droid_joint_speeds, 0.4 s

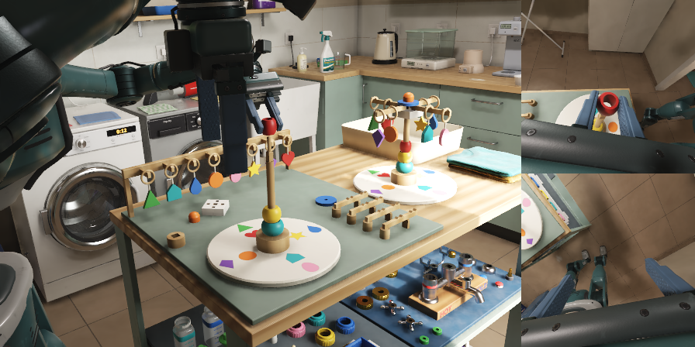R joints 123 66 -92 120 -63 107 -122, 339 -271 1237, 0 0 -100, 0 -100 0, 110. L joints 66 50 -56 92 -65 70 -52, 512 140 1142, 7 -79 -61, -100 -9 0, 30. Torso joints 495. Base. Camera 252 -735 1372, 25 91 -34, 96 -28 -5

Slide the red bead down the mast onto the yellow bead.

[0.00, 0.00, 0.00, 0.00, 0.00, 0.00, 0.00, 0.00, -0.11, 0.00, -0.02, -0.01, -0.03, -0.08, -0.10, 1.00, 0.000, 0.000, 0.000, 0.000]
